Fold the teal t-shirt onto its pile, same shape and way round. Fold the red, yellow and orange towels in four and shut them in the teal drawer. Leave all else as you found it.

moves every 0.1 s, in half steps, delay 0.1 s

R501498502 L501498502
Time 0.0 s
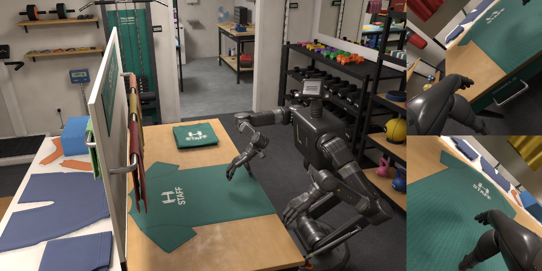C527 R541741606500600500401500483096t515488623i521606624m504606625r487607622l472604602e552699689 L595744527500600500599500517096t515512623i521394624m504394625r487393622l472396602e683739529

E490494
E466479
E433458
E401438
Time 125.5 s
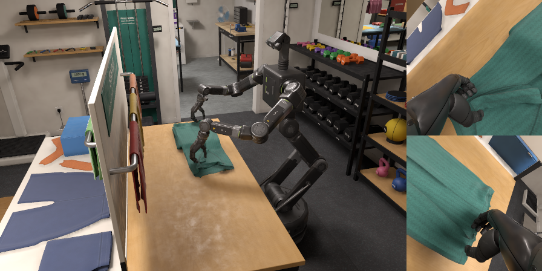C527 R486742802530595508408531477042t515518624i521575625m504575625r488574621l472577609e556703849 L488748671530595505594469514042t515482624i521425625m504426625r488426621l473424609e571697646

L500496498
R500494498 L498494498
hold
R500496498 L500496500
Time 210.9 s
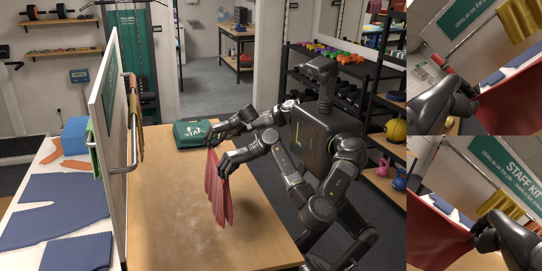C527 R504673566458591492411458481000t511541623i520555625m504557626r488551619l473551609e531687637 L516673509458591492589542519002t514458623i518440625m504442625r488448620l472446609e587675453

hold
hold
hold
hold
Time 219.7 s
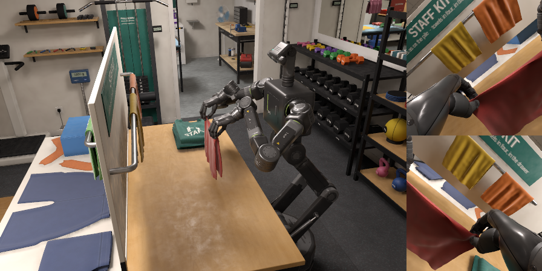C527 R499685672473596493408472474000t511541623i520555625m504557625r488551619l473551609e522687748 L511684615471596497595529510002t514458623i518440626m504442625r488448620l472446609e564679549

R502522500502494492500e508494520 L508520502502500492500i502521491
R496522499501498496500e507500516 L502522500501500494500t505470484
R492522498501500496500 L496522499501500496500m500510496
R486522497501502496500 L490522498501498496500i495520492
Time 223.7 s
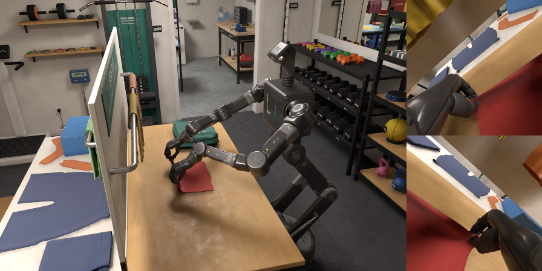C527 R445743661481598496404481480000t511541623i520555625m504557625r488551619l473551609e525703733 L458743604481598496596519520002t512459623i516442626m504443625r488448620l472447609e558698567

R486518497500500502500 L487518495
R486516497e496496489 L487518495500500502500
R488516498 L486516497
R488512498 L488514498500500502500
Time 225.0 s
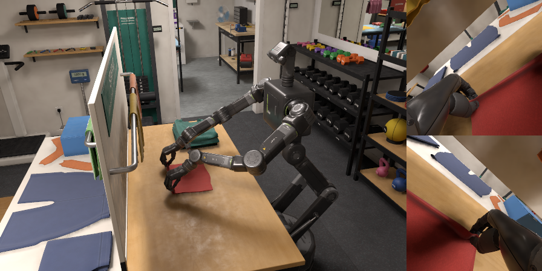C527 R439751659480598496404479480000t511541623i520555625m504557625r488551620l473551609e525703726 L451751602480598496596521520002t512459623i516442626m504443625r488448620l472447609e555700573

R498504502502500492500 L496502499502500492500
R496504499502500490500 L496504499502500492500
R498504500502500492500 L498504500502500492500
hold
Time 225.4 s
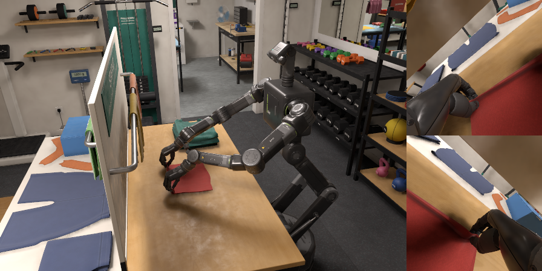C527 R438752660485599497403485480000t511541623i520555625m504557625r488551619l473551609e524702724 L450752602484599497597516520002t512459623i516442626m504443625r488448620l472447609e553699575

R502498500500500498500 L500498500
hold
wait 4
R500500500
hold
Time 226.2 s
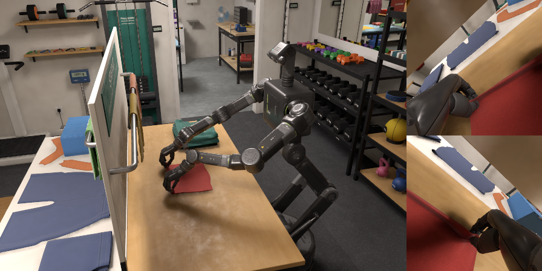C527 R438753659486599497403486480000t511541623i520555625m504557625r488551619l473551609e523701723 L450753602486599497597515520002t512459623i516442626m504443625r488448620l472447609e553698576

hold
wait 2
Rt507527487i500484493m501491496r500502501l499502500 Lt506473486i503519492m501507496r500499500l500498500
Rt505509496i500498498m500502499r499511502l498509501 Lt504491495i503506497m500498499r500490501l499491501
Rt504487501i500514500m500513500r499516502l499518501 Lt503513500i503490499m500487500r500481502l499481501
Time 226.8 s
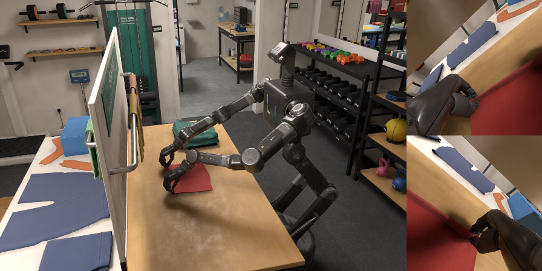C527 R438753659486599497403486480000t512541623i522555625m504558626r488552620l472552609e523701723 L450753602486599497597515520002t513459623i517442626m504442625r488447620l472446609e553698576

R502496500t503478501i499519500m500514499r499520501l500521500 Lt502521501i503484500m500485500r500484501l501479500
R502496500t503475502i499519500m500515500l501513499 L502496500t501524501i502483500m500485500r500489500
Ri500510500m500508500r500509500l501508499 Lt500515501i502490500m500493500r500493500
Rt501490500i500503500m500503500l501505499 Li500498500
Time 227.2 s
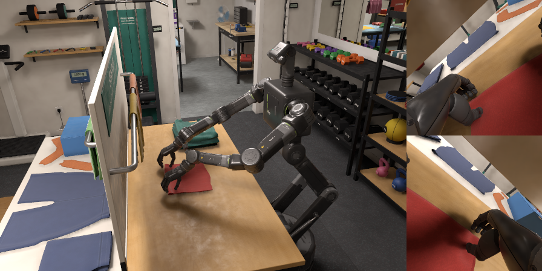C527 R438753659486599497403486480038t515521624i521574625m504574625r487573622l472573610e523701723 L450753602486599497597515520038t515479624i521426625m504426625r488429621l472424610e553698575

Ri500499500 Lt500502501
Rm500499500
Rt500498500
R502496500t500499500 L502496500
R502494500t500501500 L502494500t500499500
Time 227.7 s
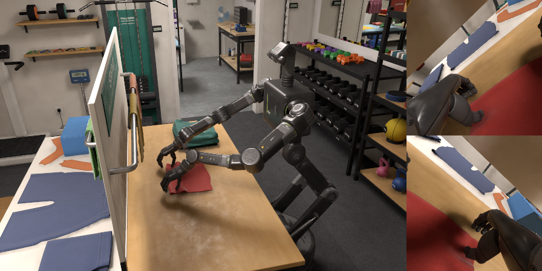C527 R438753659486599497403486480044t516516624i521575625m504574625r487575622l473577609e523701723 L450753602486599497597515520042t515482625i521426625m504425625r488425622l473423609e553698575

R502494500
R502494500t499502500 L502494500
Rt499503500 L502494500
R502494500 L502494500
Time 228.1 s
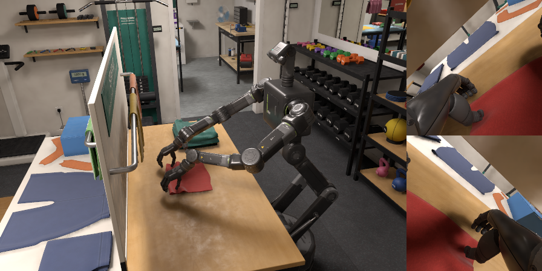C527 R438752659487599497403486479043t516516624i521575625m504574625r487575622l473577609e523701723 L450752602486599497597514520041t515481625i521426625m504425625r488425622l473423609e553698575

L502494500
R502494500
L502494500
hold
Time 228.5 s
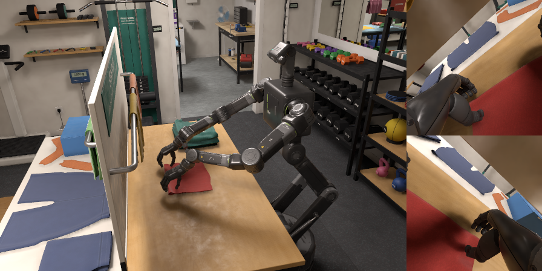C527 R438752659486599497403486480041t515519624i521575625m504574625r487575622l473577609e523701724 L450751602486599497597515520041t515481625i521426625m504425625r488425622l473423609e553698575

R502496500
hold
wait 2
R502492500 L502490498
R502486500 L502484498
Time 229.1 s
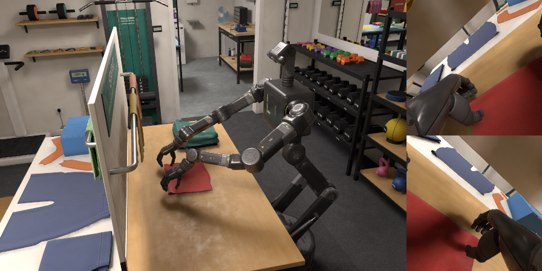C527 R438751659486599497403486480041t515519624i521575625m504574625r487575622l473577609e523701724 L450751602486599497597515520041t515481625i521426625m504425625r488425622l473423609e553698575

R504480501 L502478498
R504478501 L504478501
R504478503 L504476499e496486491
R504476503 L504474499
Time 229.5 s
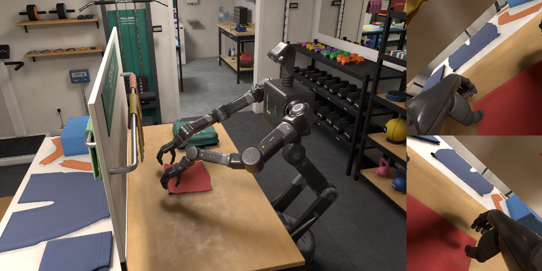C527 R438747660486599497403486480041t515519624i521575625m504574625r487575622l473577609e522700725 L450747602486599497597515520041t515481625i521426625m504425625r488425622l473423609e553697574

R504474503 L507474497
R505474503 L507474497
R505474505 L507474495
R507474506 L509476496
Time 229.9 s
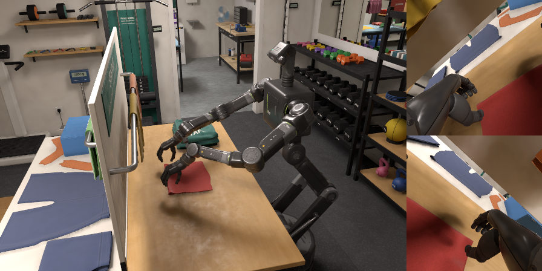C527 R439743660486599497403486479041t515519624i521575625m504574625r487575622l473577609e522699726 L451742601486599497597515520041t515481625i521426625m504425625r488425622l473423609e553694571

R507474506500498500500 L511478494
R509474506500496500500 L511478494
R511474508500490498500 L514480491
R512476509500484498500 L519482490500502500500
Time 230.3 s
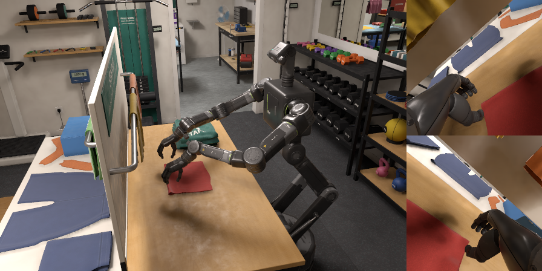C527 R440738661486599497404486477041t515519624i521575625m504574625r487575622l473577609e521698729 L453738600486599497597515520041t515481625i521426625m504425625r488425622l473423609e554693568

R516476510500480498500e498484530 L524484483500502500500
R522476511502480498500 L531484480500502500500
R526476514502480498500 L538484475500502502500
R530476514500478498500 L543484472500504502500
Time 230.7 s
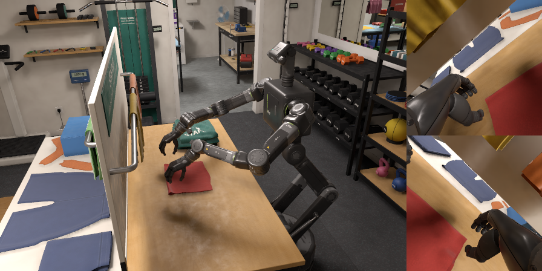C527 R443733663488599496408488464041t515519624i521575625m504574625r487575622l473577609e521695735 L458735596485599497597515519041t515481625i521426625m504425625r488425622l473423609e557693563

R533476517500478498500 L547484469
R537478518500480498500 L552484466500502500500
R539480520500480498500 L555486462500502500500
R543480521500480498500 L560488459500504500500e554486448
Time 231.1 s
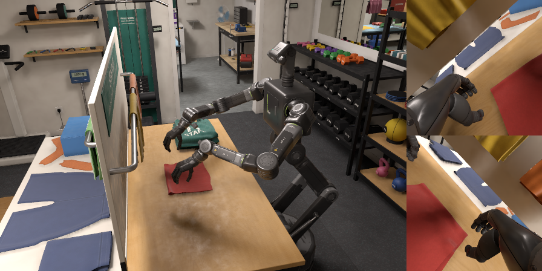C527 R450729667490599495414489450041t515519624i521575625m504574625r487575622l473577609e523693743 L468732589484599497597516517041t515481625i521426625m504425625r488425622l473423609e566693554

R545480522500482498500 L564490458e558482449
R547482522501482496500 L564488456500502500500
R547484522501482496500 L566490457500502500500
R547486522500482498500 L567492455500502500500
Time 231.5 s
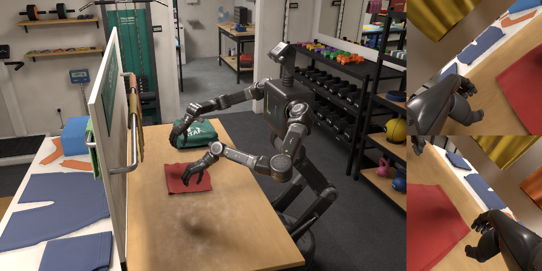C527 R460725671492600494421490439041t515519624i521575625m504574625r487575622l473577609e526692752 L481730580483599497597517515041t515481625i521426625m504425625r488425622l473423609e578690543

R545486522500484498500 L564492456502502500500
R545486522500484498500 L564494458500502500500
R543488519500484498500 L562496458500502500500
R541490519500486498500 L560496459500502500500
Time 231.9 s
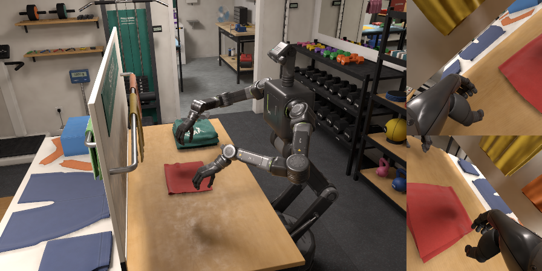C527 R469723676493600494429491430041t515519624i521575625m504574625r487575622l473577609e530690761 L495729571483598497598517513041t515481625i521426625m504425625r488425622l473423609e593685535

R539492518502488498500 L557496463500502500500
R537492518502488498500 L554496466
R535492518500490498500 L550496467500502500500
R529494516500492498500e513486525 L543498472
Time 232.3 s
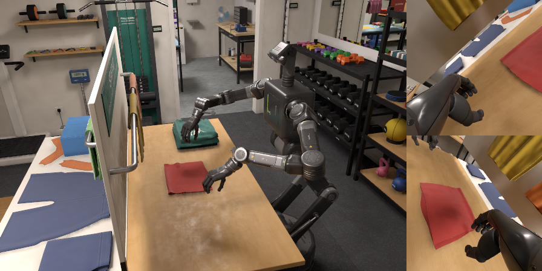C527 R477721680495600495436493423041t515519624i521575625m504574625r487575622l473577609e534688767 L507728563482598498598518512041t515481625i521426625m504425625r488425622l473423609e607678530

R518496510 L526498483
hold
hold
hold
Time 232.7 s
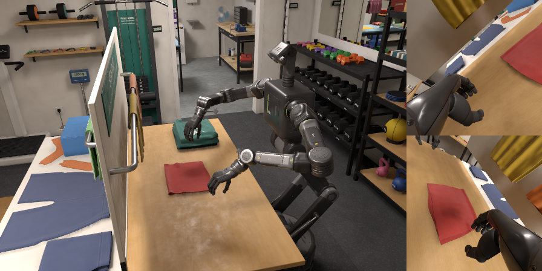C527 R480721681495600495438493422041t515519624i521575625m504574625r487575622l473577609e535686770 L511728560482598498598518512041t515481625i521426625m504425625r488425622l473423609e613673528

hold
hold
L500500502
hold
hold
